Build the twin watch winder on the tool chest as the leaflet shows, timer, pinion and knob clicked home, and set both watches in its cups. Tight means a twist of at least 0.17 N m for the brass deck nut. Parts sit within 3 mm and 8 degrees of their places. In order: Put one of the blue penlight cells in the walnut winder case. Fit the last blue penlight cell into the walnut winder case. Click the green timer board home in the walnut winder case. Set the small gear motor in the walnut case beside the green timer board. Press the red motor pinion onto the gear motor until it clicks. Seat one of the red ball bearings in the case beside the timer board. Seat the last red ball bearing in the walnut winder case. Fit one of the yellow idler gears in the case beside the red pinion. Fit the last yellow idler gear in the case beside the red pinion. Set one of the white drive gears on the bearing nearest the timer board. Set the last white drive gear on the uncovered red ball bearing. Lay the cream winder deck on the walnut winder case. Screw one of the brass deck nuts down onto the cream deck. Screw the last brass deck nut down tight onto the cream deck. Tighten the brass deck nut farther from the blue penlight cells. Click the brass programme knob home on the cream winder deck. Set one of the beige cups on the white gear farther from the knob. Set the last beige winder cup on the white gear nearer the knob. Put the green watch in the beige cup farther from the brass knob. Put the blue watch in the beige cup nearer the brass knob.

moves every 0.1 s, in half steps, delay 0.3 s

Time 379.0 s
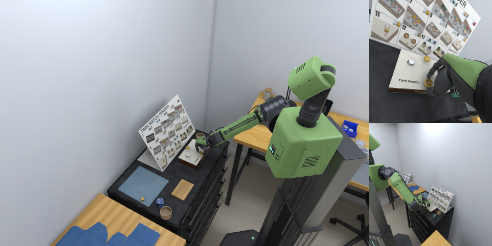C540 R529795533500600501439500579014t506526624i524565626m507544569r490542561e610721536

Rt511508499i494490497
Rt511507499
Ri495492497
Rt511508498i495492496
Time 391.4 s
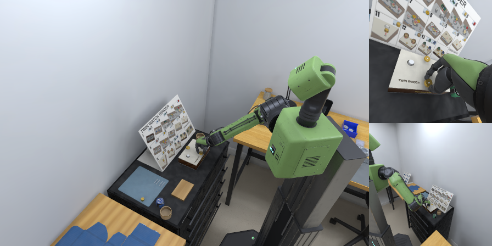C540 R529796533500600501439500579003t504533624i527558626m507544569r490542561e610721536

Rt510512496i496489496
Ri498488496
Rt502499500i497502500
Rt501496500i499505500
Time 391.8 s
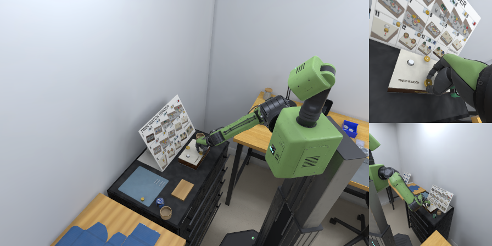C540 R529796533500600501439500579009t512529624i518562626m507544569r490542561e610721536

Rt499496500i500505500
Rt495498500i505503500
Rt489501500i510499500
Rt486505500i513494500
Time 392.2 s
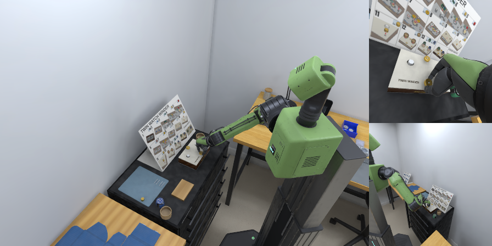C540 R529796533500600501439500579013t515526624i515565626m507544569r490542561e610721536

Rt488507500i511493500
Rt496509499i504492499
Rt505511499i497489498
Rt510513498i493487496
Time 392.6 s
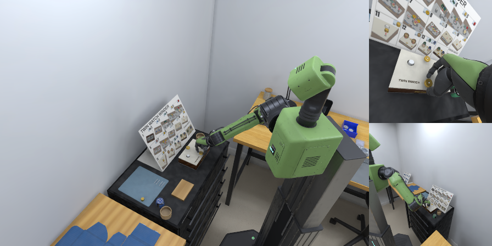C540 R529796533500600501439500579011t502528624i527564626m507544569r490542561e610721536

Rt511508500
Ri495492497
Rt511507499i495492497
Rt511507498i494492497
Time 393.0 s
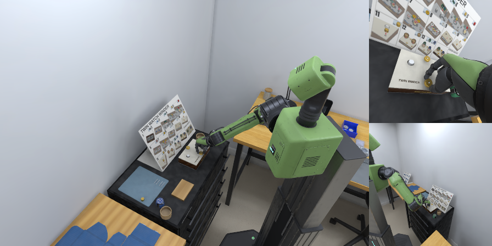C540 R529796533500600501439500579000t502535624i528556626m507544569r490542561e610721536

Rt512508497i494491496
Rt512509497i494491496
Rt512510497i495490496
Rt511512496i496489496
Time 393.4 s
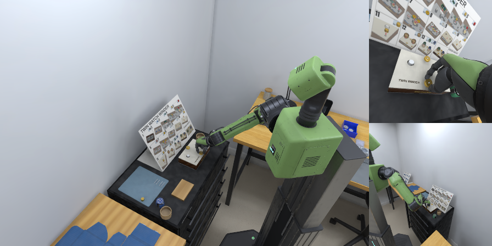C540 R529796533500600501439500579004t504532624i524559626m507544569r490542561e610721536

Rt510513496i497488496
Rt504500500i497501500
Rt501497500i498503500
R499500498t500495500i500505500
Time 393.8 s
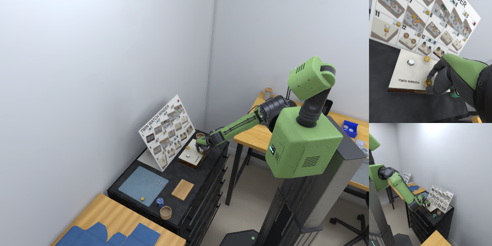C540 R529796533500600501439500579009t512529624i518562626m507544569r490542561e610721536

Rt498497499i503503499
Rt492500500i508500500
Rt487504500i513496500
Rt486507500i512493500
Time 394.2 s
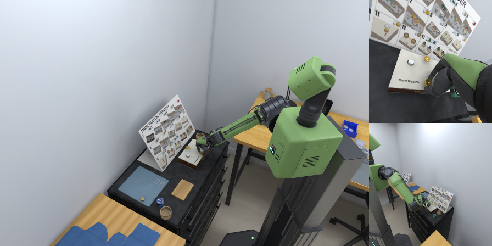C540 R529796533500600501439500579015t515525624i515566626m507544569r490542561e610721536

Rt492508499i507493499
Rt501510499i499491498
Rt508512499i494488497
Rt510512499i493488497
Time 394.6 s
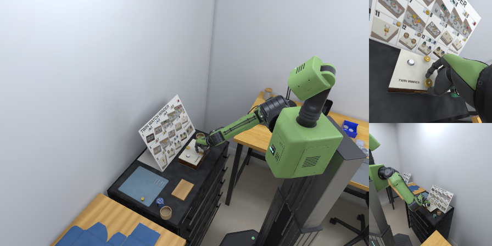C540 R529796533500600501439500579009t500529624i529562626m507544569r490542561e610721536

Rt511507500i495492498
Rt511507499
Rt511507498i495492496
Rt512508497i495491496
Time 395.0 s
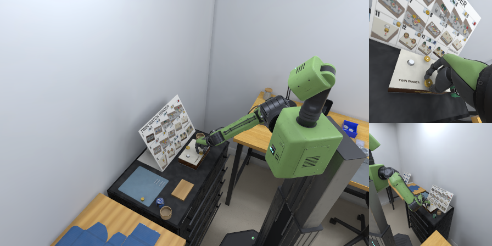C540 R529796533500600501439500579000t501535624i527557626m507544569r490542561e610721536

Rt512509497i494491496
Rt512510497i494490496
Rt511511497
Rt510512496i496489496
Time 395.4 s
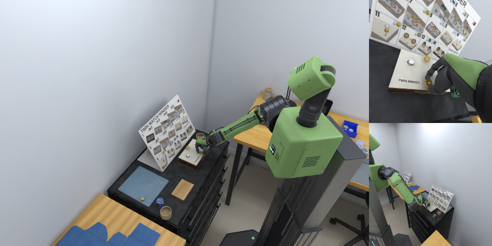C540 R529796533500600501439500579005t506532624i524559626m507544569r490542561e610721536

hold
Rt503498500i498502500
Rt501496500i499505500
Rt500496500i501505500
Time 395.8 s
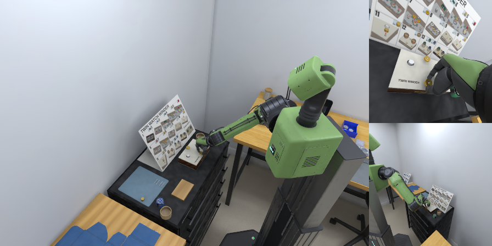C540 R529796533500600501439500579009t513529624i517562626m507544569r490542561e610721536

Rt495498500i506502500
Rt488502500i511498500
Rt485506500i513494500
Rt489508500i509493500
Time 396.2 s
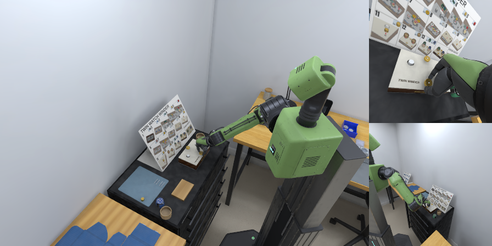C540 R529796533500600501439500579015t514526624i516566626m507544569r490542561e610721536

Rt498509499i502492499
Rt507511499i496489498
Rt510512498i493487496
Rt511507499i495491497
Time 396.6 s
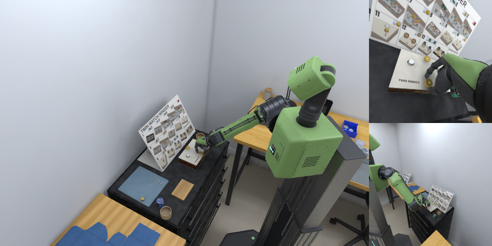C540 R529796533500600501439500579007t499531624i530561626m507544569r490542561e610721536

hold
Rt511507499i495492497
Rt511508498i494492496
Rt512509497i494491496
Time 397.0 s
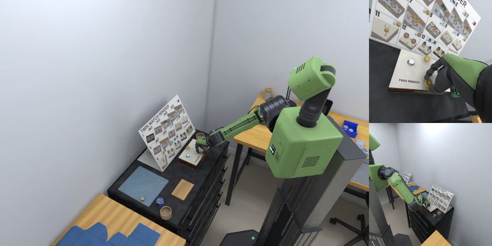C540 R529796533500600501439500579001t502534624i527557626m507544569r490542561e610721536

Rt512510497i494490496
Rt511511497i495489496
Rt511512496i496489496
Ri498488496
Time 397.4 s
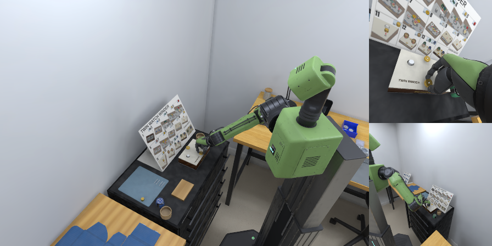C540 R529796533500600501439500579006t507531624i523560626m507544569r490542561e610721536

Rt503499500i497501500
Rt502496500i499504500
Rt501496500i499505500
Rt497497500i503503500
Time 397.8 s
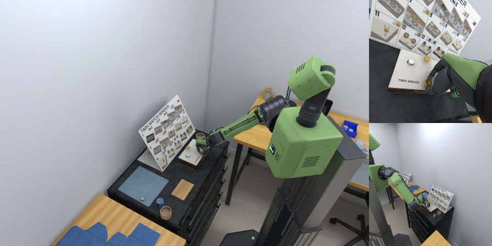C540 R529796533500600501439500579009t513529624i517562626m507544569r490542561e610721536

Rt491501500i509500500
Rt486505500i513495500
Rt487507500i512493500
Rt495508499i506492499
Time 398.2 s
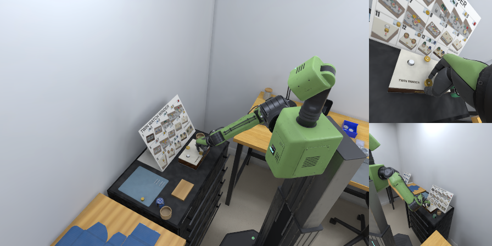C540 R529796533500600501439500579015t514525624i516567626m507544569r490542561e610721536

Rt503510499i498490498
Rt509512499i493488497
Rt511508499
hold
